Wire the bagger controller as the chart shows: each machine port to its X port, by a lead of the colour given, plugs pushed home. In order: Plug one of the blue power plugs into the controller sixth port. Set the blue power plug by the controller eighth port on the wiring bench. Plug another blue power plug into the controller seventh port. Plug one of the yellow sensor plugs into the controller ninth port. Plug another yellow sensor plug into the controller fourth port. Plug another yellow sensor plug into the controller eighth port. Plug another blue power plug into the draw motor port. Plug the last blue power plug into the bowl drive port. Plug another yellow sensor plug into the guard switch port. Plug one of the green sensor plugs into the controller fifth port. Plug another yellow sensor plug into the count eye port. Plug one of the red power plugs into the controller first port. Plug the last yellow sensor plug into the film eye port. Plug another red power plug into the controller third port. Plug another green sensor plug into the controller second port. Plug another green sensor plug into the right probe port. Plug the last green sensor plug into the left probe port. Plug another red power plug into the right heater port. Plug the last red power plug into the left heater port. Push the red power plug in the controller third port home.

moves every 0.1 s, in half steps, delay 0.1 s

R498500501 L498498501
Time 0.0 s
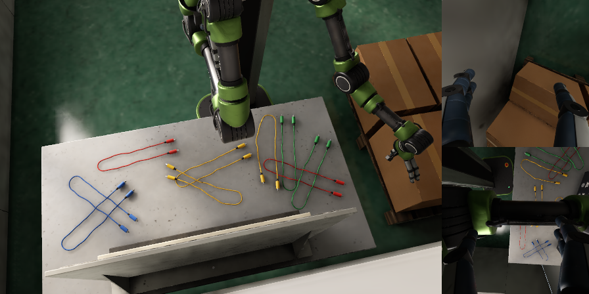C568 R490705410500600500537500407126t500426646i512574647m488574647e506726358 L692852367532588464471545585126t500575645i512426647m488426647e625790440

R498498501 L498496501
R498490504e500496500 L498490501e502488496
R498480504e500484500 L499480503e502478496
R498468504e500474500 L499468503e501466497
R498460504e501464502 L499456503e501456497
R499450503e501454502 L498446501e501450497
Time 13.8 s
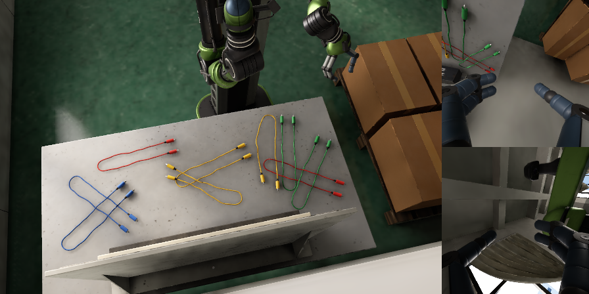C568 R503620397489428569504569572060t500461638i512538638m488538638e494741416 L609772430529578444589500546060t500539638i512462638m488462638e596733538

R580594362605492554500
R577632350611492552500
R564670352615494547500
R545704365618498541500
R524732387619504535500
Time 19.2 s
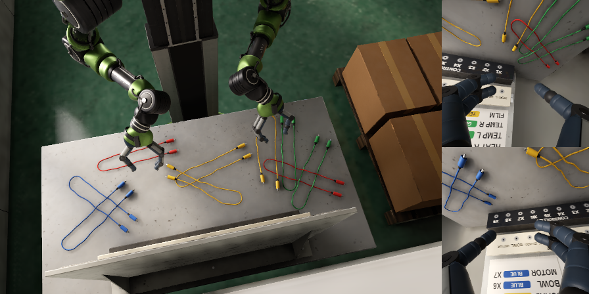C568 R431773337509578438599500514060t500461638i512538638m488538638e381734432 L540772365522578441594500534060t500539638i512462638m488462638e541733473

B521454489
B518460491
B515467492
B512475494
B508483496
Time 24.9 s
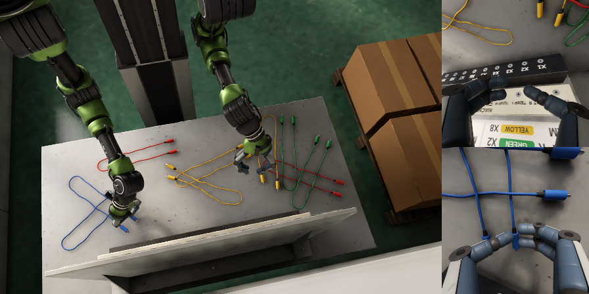C568 R411824311497600502558500581004t500489630i512510630m488510630e383746397 L523775336492585447599500485024t500521629i512480631m488480631e485735450

Rt500504500i500495500m500495500
Rt500502499i500499500m500499500
Rt500505497i500497498m500497498
Rt500508494i500494496m500494496
Rt500509494i500493496m500493496
Rt500504498i500496499m500496499
Rt500500501i500500501m500500501
Rt500499501
hold
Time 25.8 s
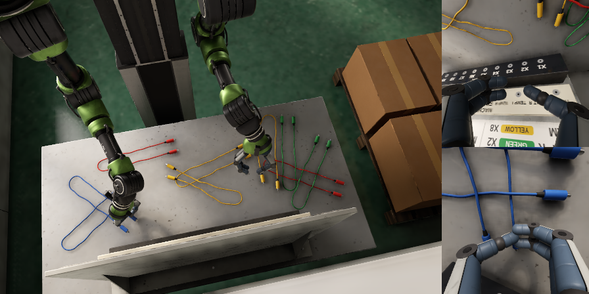C568 R411824311497600502558500581000t500496629i512504630m488504630e383746397 L523775336492585447599500485024t500521629i512480631m488480631e485735450

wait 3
Rt500496500i500504500m500504500
Rt500488501i500511501m500511501
Rt500484501i500515501m500515501
Ri500512500m500512500
hold
hold
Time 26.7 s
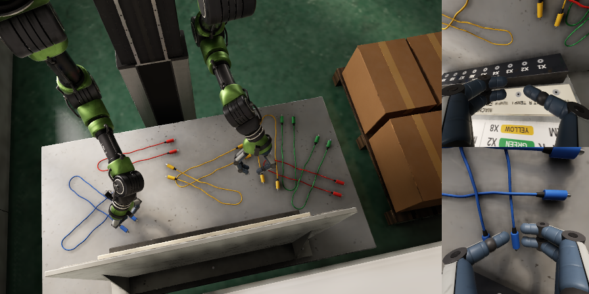C568 R411824311497600502558500581019t500481630i512517631m488517631e383746397 L523775336492585447599500485024t500521629i512480631m488480631e485735450

hold
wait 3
R500496500
R500492500
hold
hold
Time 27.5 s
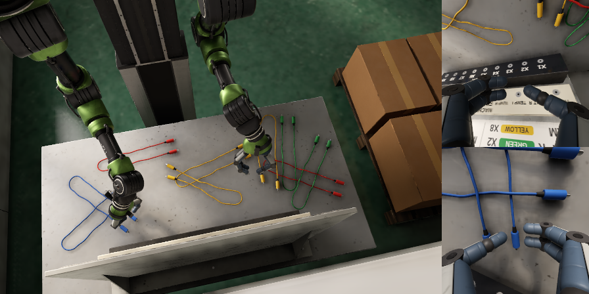C568 R411823311497600502558500581024t500479630i512520630m488520630e383746397 L523775336492585447599500485024t500521629i512480631m488480631e485735450

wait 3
Rt500505500i500495500m500495500
hold
Rt500505500i500495500m500495500
Rt500505500i500495500m500495500
Rt500505500i500495500m500495500
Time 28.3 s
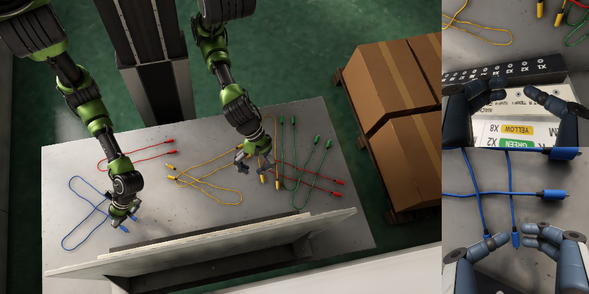C568 R411823311497600502558500581015t500484630i512516630m488516630e383746397 L523775336492585447599500485024t500521629i512480631m488480631e485735450

Rt500505500i500495500m500495500
Rt500505500i500495500m500495500
Rt500505500i500495500m500495500
Rt500505500i500495500m500495500
Rt500501500i500499500m500499500
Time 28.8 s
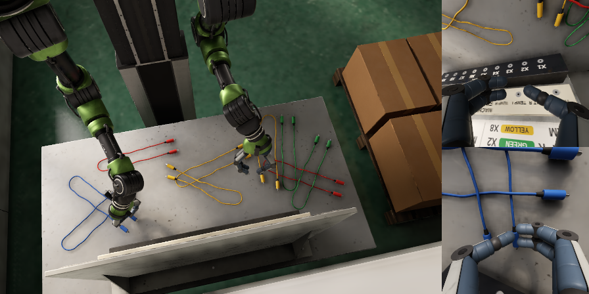C568 R411823311497600502558500581000t500491630i512509631m488509631e383746397 L523775336492585447599500485024t500521629i512480631m488480631e485735450

Rt500503498i500498499m500498499
Rt500505497i500496498m500496498
Rt500507495i500495497m500495497
Rt500505497
Rt500501500i500499500m500499500
Rt500500501i500500501m500500501
hold
R498496501t500498500i500501500m500501500
R498494501t500492501i500507500m500507500
R500492500t500486501i500513500m500513500
R501492502t500486500i500513500m500513500
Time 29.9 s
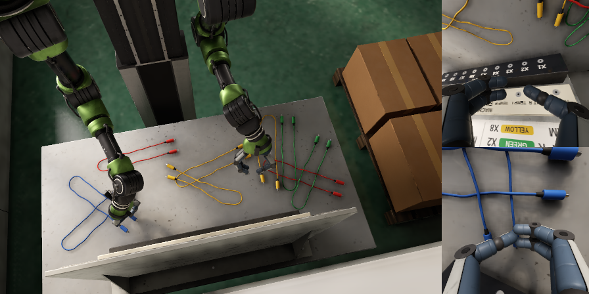C568 R411823311497600502558500582000t500493629i512507630m488507630e383746397 L523775336492585447599500485024t500521629i512480631m488480631e485735450

R501492502t500490500
R499492503
R498494501
hold
R500498500
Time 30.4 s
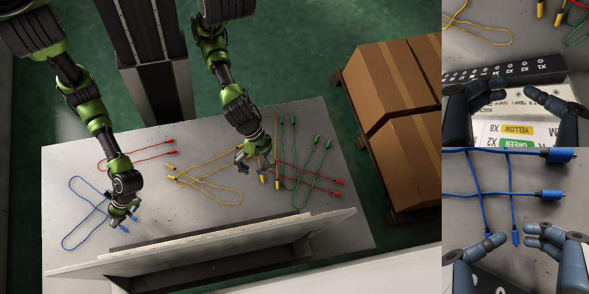C568 R411821311497600502558500582024t500479629i512519630m488519630e382746397 L523775336492585447599500485024t500521629i512480631m488480631e485735450

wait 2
R502502499495500493500
R503504498490500485500
R503508498483500475500
R503512498480500470500
R503516498481500472500
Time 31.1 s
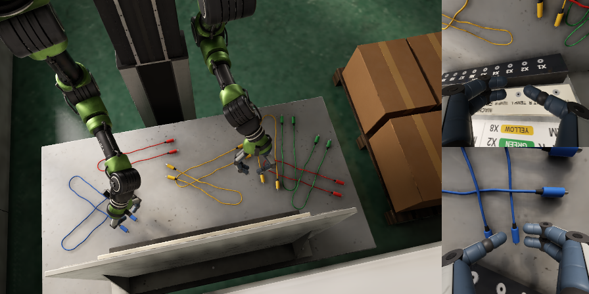C568 R412822310503600497558500582024t500479629i512520630m488520630e381745400 L523775335492585447599500485024t500521629i512480631m488480631e485735450

R503518498484500477500
R504518499490500485500
R504516499
R503512501
R500506500
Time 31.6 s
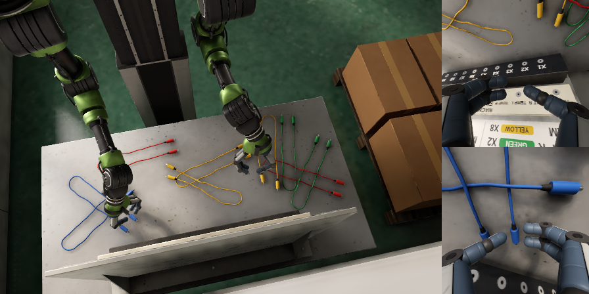C568 R413825309518598488558500582024t500479629i512520630m488520630e381744406 L523775336492585447599500485024t500521629i512480631m488480631e485735450

hold
hold
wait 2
R500504500
R500506500
R500506500
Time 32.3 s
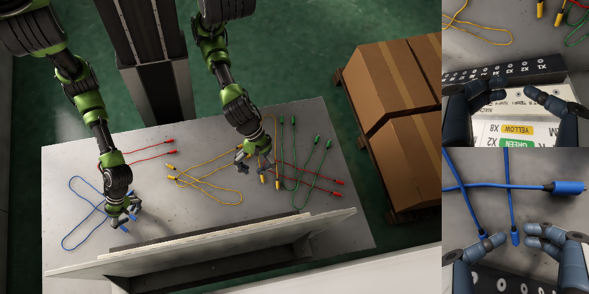C568 R413826309518597487558500582024t500479629i512520630m488520630e381744406 L523775336492585447599500485024t500521629i512480631m488480631e485735450

R500506500
R500506500
R500508500
R500506500
R500500500i500501501
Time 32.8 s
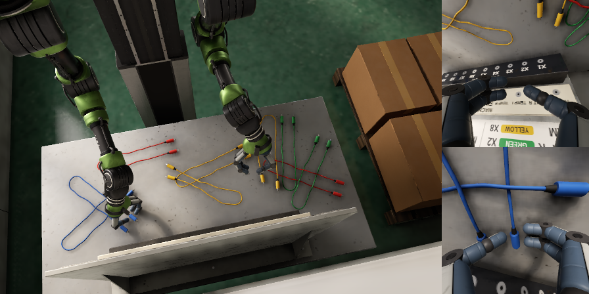C568 R413828309518598487558500582024t500479629i512519630m488520630e381744405 L523775336492585447599500485024t500521629i512480631m488480631e485735450

hold
hold
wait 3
R501502502t500502500i500499501m500498500
Rt500505500i500496501m500495500
hold
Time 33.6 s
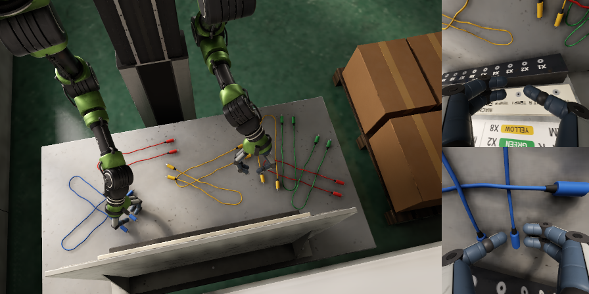C568 R413828309518598487558500582022t500480629i512519630m488519630e381744405 L523775336492585447599500485024t500521629i512480631m488480631e485735450

R498502501t500505500i500496500m500495500
Rt500505500i500496500m500495500
Rt500505500i500496500m500495500
Rt500505500i500496501m500495500
Rt500499500i500496501m500501500
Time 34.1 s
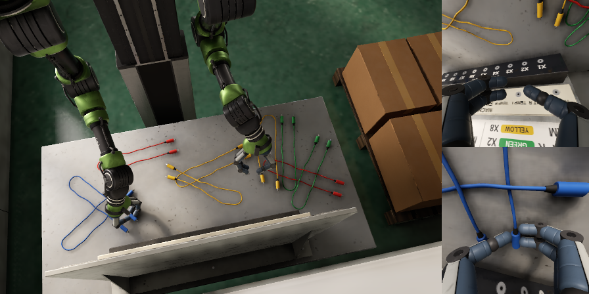C568 R413828309518598487558500582009t500487629i512513630m488512631e381744405 L523775336492585447599500485024t500521629i512480631m488480631e485735450

Ri500499501
Rt500504498i500499499m500496498
Rt500509495i500497498m500493497
R500502500t500512493i500495497m500491496
Rt500510494i500494497
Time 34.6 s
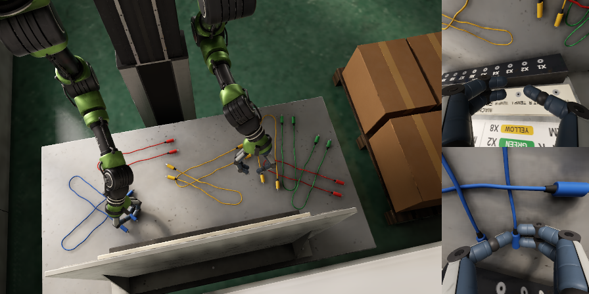C568 R413828309518598487558500582006t500488628i512511630m488512631e381744405 L523775336492585447599500485024t500521629i512480631m488480631e485735450

R500496500t500512493i500492496m500489494
R501480502t500516489i500487493m500484491
R507460503499502498500t500516488i500487492
R519442504499506498500i500486492m500484490
R538438506500512500500
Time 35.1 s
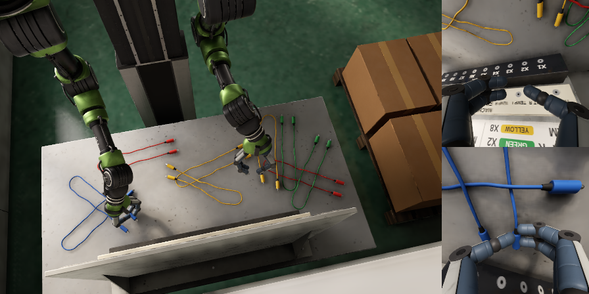C568 R414824309519597487558500581003t500491626i512511630m488512631e380744406 L523775336492585447599500485024t500521629i512480631m488480631e485735450

R564450509499524503500
R591468513499534503500
R612482518501542504500
R625490519502546503500
R632494512502548503500
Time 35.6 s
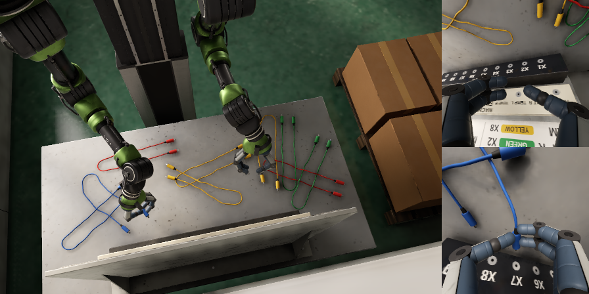C568 R429816312514598483574501568003t500491626i512511630m488512631e378745398 L523775336492585447599500485024t500521629i512480631m488480631e485735450

R632496502502550503500
R627498483504548502500
R611504467504544502500
R586512456503534501500
R558518453503524501500
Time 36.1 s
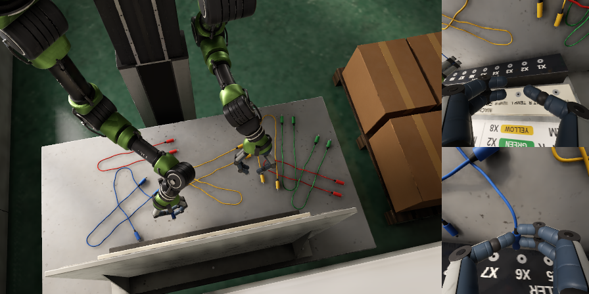C568 R455816309506598481592502539003t500491626i512511630m488512631e396747378 L523775336492585447599500485024t500521629i512480631m488480631e485735450

R534520457
R519518468
R506512481
hold
hold
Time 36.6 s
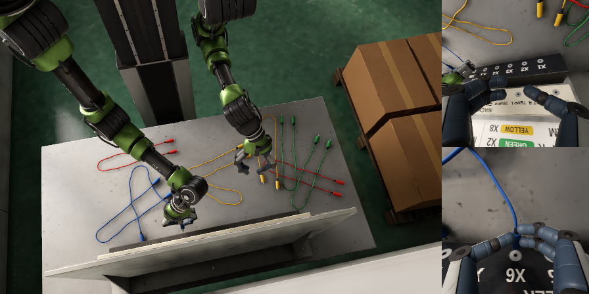C568 R461820302504598482595502532003t500491626i512511630m488512631e409745369 L523775335492585447599500485024t500521629i512480631m488480631e485735450

hold
hold
hold
hold
hold
hold
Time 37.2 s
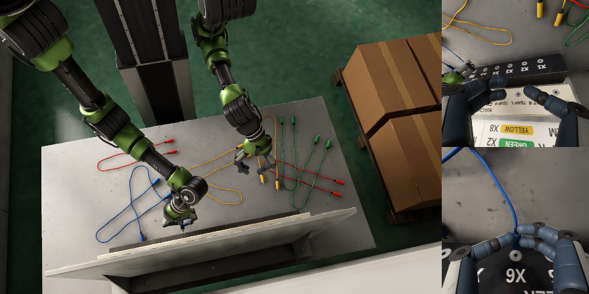C568 R461820302504598482595502532003t500491626i512511630m488512631e409745369 L523775335492585447599500485024t500521629i512480631m488480631e485735450

hold
hold
hold
hold
R499498498502504499500
R500496493503508501500
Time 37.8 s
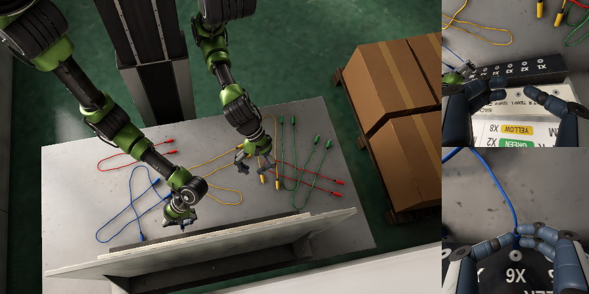C568 R461820302504598482595502532003t500491626i512511630m488512631e409745369 L523775335492585447599500485024t500521629i512480631m488480631e485735450

R502496489506510501500
R501498487506508501500
R501498487504506499500
R502498489
R500498490
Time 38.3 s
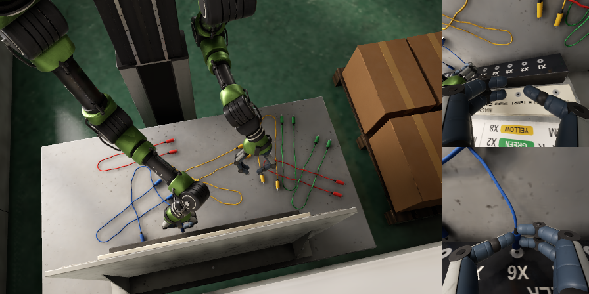C568 R461820299503599484596501527003t500491626i512511630m488512631e412743366 L523775335492585447599500485024t500521629i512480631m488480631e485735450

R500498490
R502498489
R502498489
R501496487
R503496486
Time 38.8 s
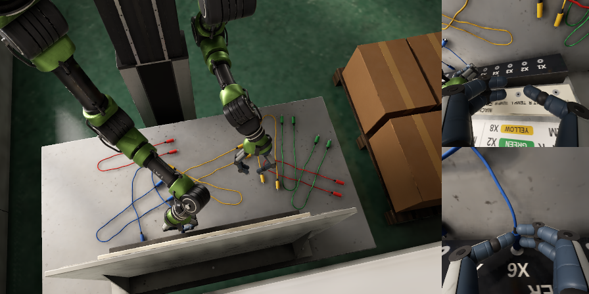C568 R462820297503599485596501527003t500491626i512510630m488512631e413743364 L523775336492585447599500485024t500521629i512480631m488480631e485735450

R503496486
hold
hold
hold
hold
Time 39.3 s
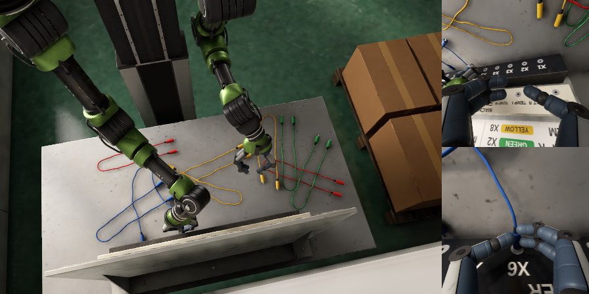C568 R462820297503599485596501527003t500491626i512510630m488513631e414743363 L523775336492585447599500485024t500521629i512480631m488480631e485735450

R504496488
R504494485
R506492481
R507490475
R506490474
R507492475
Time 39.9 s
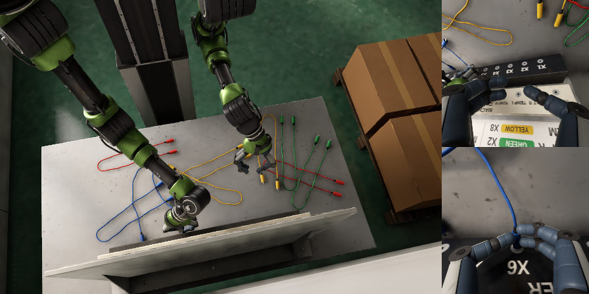C568 R462819296503599485596501527003t500491626i512510630m488513632e414742363 L523775336492585447599500485024t500521629i512480631m488480631e485735450

hold
hold
hold
R503494493m500483489
R499494503t500510493i500491494m500487491
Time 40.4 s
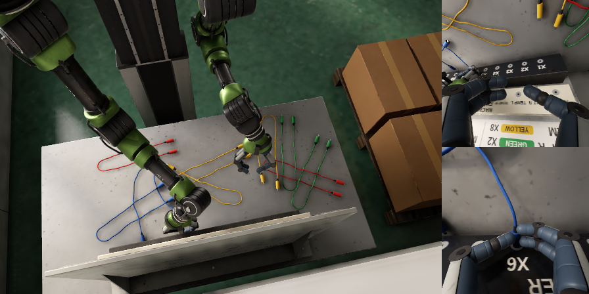C568 R462819295503599485596501527003t500491626i512510630m488513632e415742362 L523775336492585447599500485024t500521629i512480631m488480631e485735450

R499496506t500500499i500500498m500497496
R499496506500500500500t500490502i500508500m500506498
Rt500488503i500510501m500508499
R496496505t500488504i500509502m500508501
R493484512t500495502m500504501
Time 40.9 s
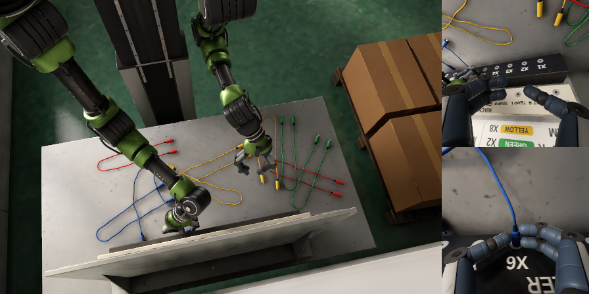C568 R463818296503599485596501527015t500484628i512516630m488516630e414742363 L523775335492585448599500485024t500521629i512480631m488480631e485735450

R487468516
R468456517
R446450513497502499500
R416456502496504498500
R397468491493506497500
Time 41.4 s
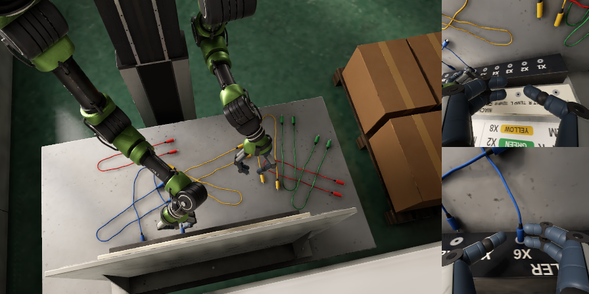C568 R458812298503599485596501526025t500479630i512520631m488520631e409744367 L523775335492585447599500485024t500521629i512480631m488480631e485735450

R384484480492506496500
R383496474491506497500
R391504473
R405512475493504500500
R429520481494504499500
